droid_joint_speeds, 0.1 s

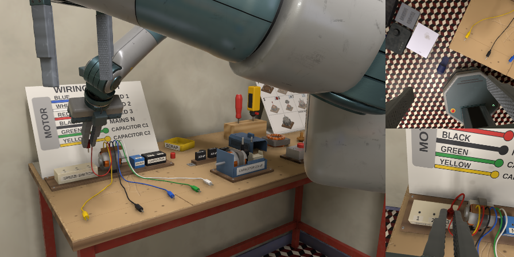R joints 110 12 -127 97 -111 74 -56, 730 -127 922, 52 -36 -77, -56 -83 0, 12. L joints 110 36 -81 113 -67 102 -99, 500 148 1133, 0 0 -100, 0 -100 0, 128. Torso joints 663. Base. Camera 100 611 1174, 37 -90 -22, -92 -38 0

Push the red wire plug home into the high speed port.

[-0.29, 0.09, 0.15, -0.05, -0.36, 0.19, -0.01, 1.00, 0.00, 0.01, 0.00, 0.01, 0.00, 0.00, 0.00, 0.00, -0.001, 0.000, 0.000, 0.00]
